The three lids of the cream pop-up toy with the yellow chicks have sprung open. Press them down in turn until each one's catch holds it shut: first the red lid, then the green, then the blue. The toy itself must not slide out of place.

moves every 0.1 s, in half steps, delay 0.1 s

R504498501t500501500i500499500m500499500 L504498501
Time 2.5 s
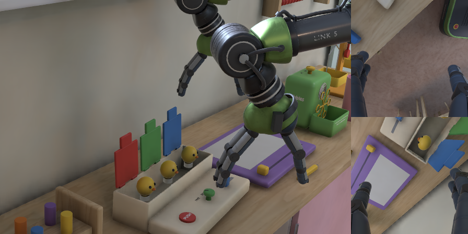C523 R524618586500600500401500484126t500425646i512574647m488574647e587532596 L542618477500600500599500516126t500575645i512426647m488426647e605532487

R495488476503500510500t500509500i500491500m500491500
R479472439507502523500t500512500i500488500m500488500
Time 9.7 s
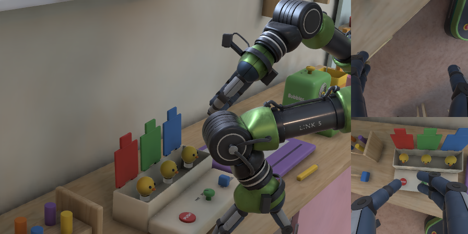C523 R524607527446583510531508595025t500478646i512520647m488520647e625591586 L542657477500600500599500516126t500575645i512426647m488426647e604570487

L502510501e496504499
hold
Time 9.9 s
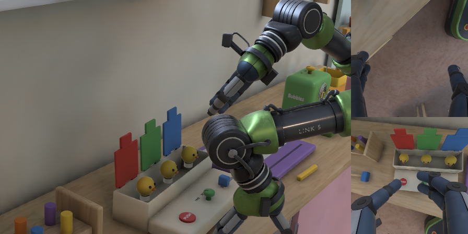C523 R524606527446583510531508595025t500478646i512520647m488520647e625592586 L542658477500600500599500516126t500575645i512426647m488426647e605571487

hold
hold
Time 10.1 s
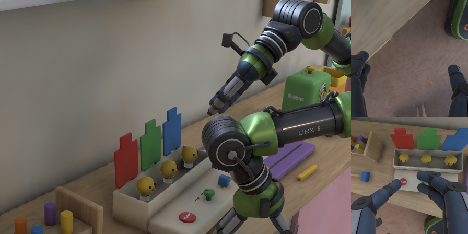C523 R524606527446583510531508595025t500478646i512520647m488520647e625592586 L542658477500600500599500516126t500575645i512426647m488426647e604571487

R465508496t500505500i500495500m500495500
R428516491500498500500
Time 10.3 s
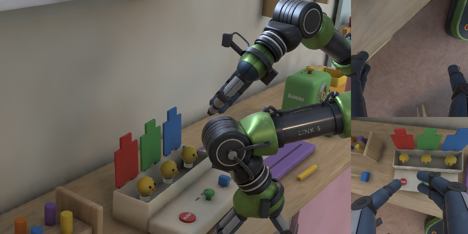C523 R522607527446583510531508595024t500479646i512520647m488520647e624592586 L542658477500600500599500516126t500575645i512426647m488426647e604571487

R401520491t500505500i500494500m500494500 L502498501
R396522494t500505500i500494500m500494500
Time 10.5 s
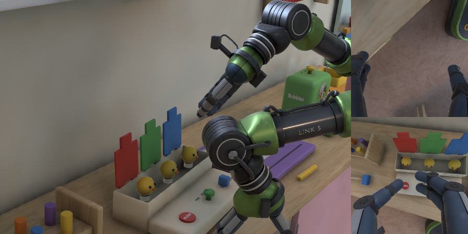C523 R513609526446583510530508595016t500483646i512516647m488516647e618589583 L542658477500600500599500516126t500575645i512426647m488426647e604571487

R396522503500498500500t500505500i500494500m500494500
R397522511t500505500i500494500m500494500
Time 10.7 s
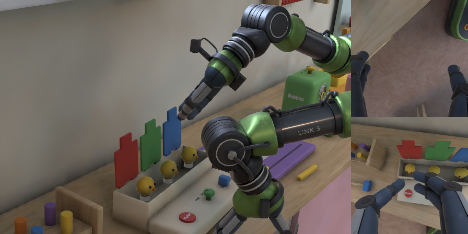C523 R504611525446584510530508595010t500485646i512513647m488513647e611586581 L542658477500600500599500516126t500575645i512426647m488426647e604571487

R399522519498498501500t500505500i500494500m500494500
R399522525t500505500i500494500m500494500
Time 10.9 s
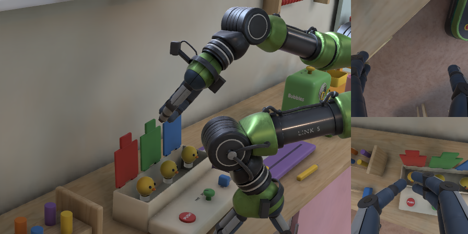C523 R494613527446584510530508595004t500488646i512510647m488510647e605581580 L542658477500600500599500516126t500575645i512426647m488426647e605572487

R401524532t500505500i500494500m500494500
R404526536i500498500m500498500
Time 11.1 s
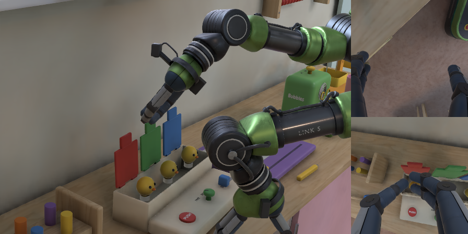C523 R485615529446584510530508595000t500491646i512506647m488506647e598577579 L542658477500600500599500516126t500575645i512426647m488426647e605572487

R418534538t500508496i500493497m500493497
R431542536t500518490i500485492m500485492
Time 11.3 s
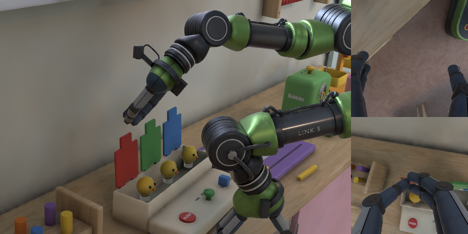C523 R477618532446584510529508595000t500494645i512505647m488505647e591571579 L542658477500600500599500516126t500575645i512426647m488426647e605572487

R461556524t500527482i500477487m500477487
R490566509t500521488i500483491m500483491
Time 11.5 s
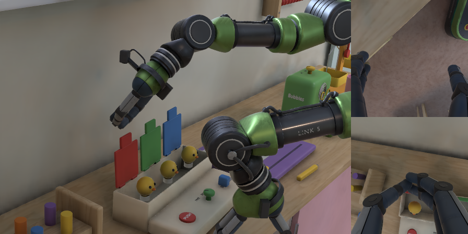C523 R472623535446584509529508595000t500498643i512501645m488501645e587567579 L542658477500600500599500516126t500575645i512426647m488426647e605572487

R528560489t500513493i500489494m500489494
R557546474t500504498i500495498m500495498
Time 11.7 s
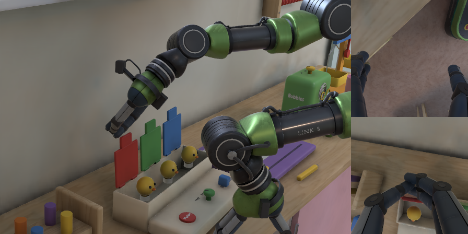C523 R472630535446584509529508595000t500499642i512500645m488500645e587566579 L542658477500600500599500516126t500575645i512426647m488426647e605572487

R574532463t500498501i500501500m500501500
R578526461t500496502i500502501m500502501
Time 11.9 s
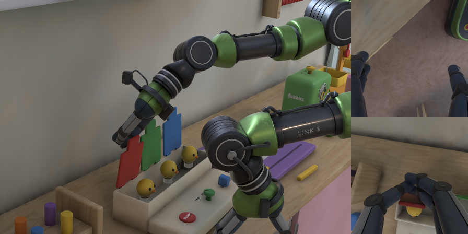C523 R479633531446584509529508595000t500498643i512501645m488501645e592572579 L542658477500600500599500516126t500575645i512426647m488426647e605572487

R572530463
R565538467i500501500m500501500
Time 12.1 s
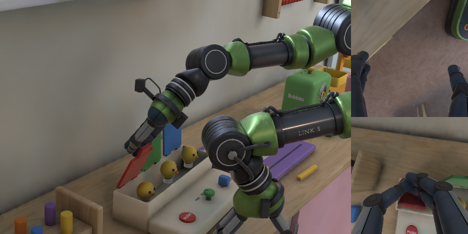C523 R485635528446583509529509595000t500497643i512503646m488503646e597576578 L542658477500600500599500516126t500575645i512426647m488426647e605572487

R552542473t500497500i500501500m500501500
R540542481
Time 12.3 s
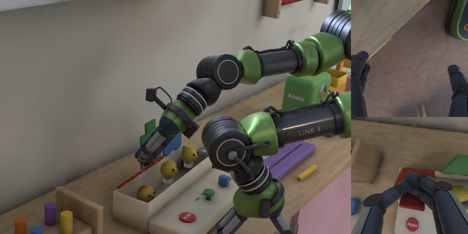C523 R490639525446584509529508595000t500496643i512503646m488503646e601578578 L542658477500600500599500516126t500575645i512426647m488426647e605571487

R527536487
R521532494
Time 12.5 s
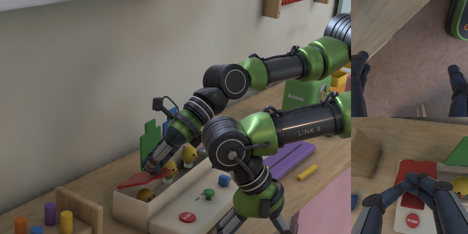C523 R493643523446583509529508595000t500496643i512503645m488503645e602579577 L542658477500600500599500516126t500575645i512426647m488426647e604571487

R513528496t500498501
R508524500
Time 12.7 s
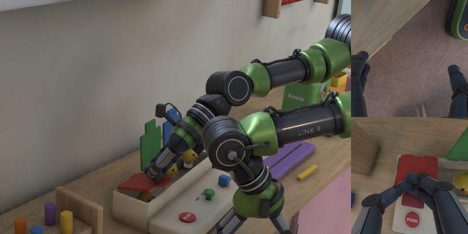C523 R494646523446584509529508595000t500496642i512503645m488503645e602579577 L542658477500600500599500516126t500575645i512426647m488426647e604571487

R504518501i500502501
R502514501t500498501m500502501
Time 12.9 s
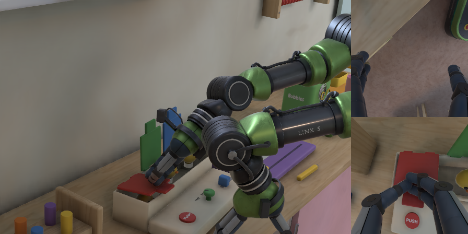C523 R494648523446584509529508595000t500496643i512503645m488503645e602579577 L542658477500600500599500516126t500575645i512426647m488426647e605571487

hold
hold
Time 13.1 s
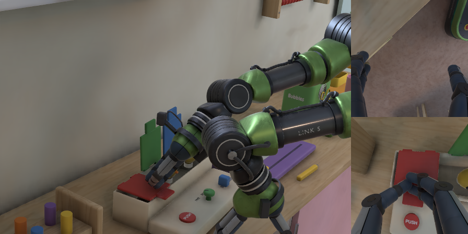C523 R494649523446584509529508595000t500495643i512503646m488503646e601578576 L542658477500600500599500516126t500575645i512426647m488426647e605571487

hold
Ri500501500
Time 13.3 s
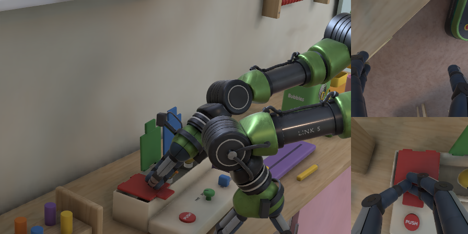C523 R494649523446584509529508595000t500495643i512504646m488503646e601578576 L542658477500600500599500516126t500575645i512426647m488426647e605572487

hold
hold
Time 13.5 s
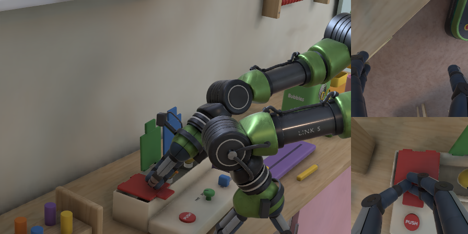C523 R494649523446584509529508595000t500495643i512504646m488504646e601578576 L542658477500600500599500516126t500575645i512426647m488426647e605572487

R502496501
Rm500499500
